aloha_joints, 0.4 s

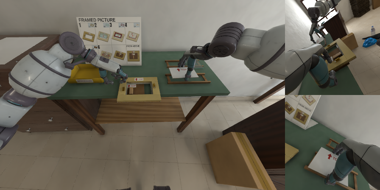R joints 127 69 -91 121 60 -65 62, 723 -279 62, 1 8 -100, 100 -2 1, 96, tips 21 0 154, 30 116 155, 6 116 155. L joints 86 46 -40 110 98 -81 -40, 662 120 41, 0 -13 -99, 2 99 -13, 19, tips 24 -31 133, 25 -86 136, 9 -55 93. Torso joints 274. Base. Camera 256 -4 417, 64 -3 -77, -5 -100 0
[1.495, 0.795, -0.694, 1.917, 1.705, -1.412, -0.690, 0.16, 0.024, -0.031, 0.133, 0.025, -0.086, 0.136, 0.009, -0.055, 0.093, 2.223, 1.202, -1.591, 2.119, 1.049, -1.137, 1.088, 0.81, 0.021, 0.000, 0.154, 0.030, 0.116, 0.155, 0.006, 0.116, 0.155, 0.274, 0.000, 0.000, 0.000]

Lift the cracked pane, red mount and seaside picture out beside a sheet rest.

[1.494, 0.796, -0.694, 1.918, 1.706, -1.412, -0.691, 0.16, 0.024, -0.031, 0.133, 0.025, -0.086, 0.136, 0.009, -0.055, 0.093, 2.154, 1.213, -1.598, 2.111, 1.002, -1.060, 1.113, 0.69, 0.022, 0.022, 0.155, 0.030, 0.103, 0.157, 0.006, 0.108, 0.155, 0.274, 0.000, 0.000, 0.000]
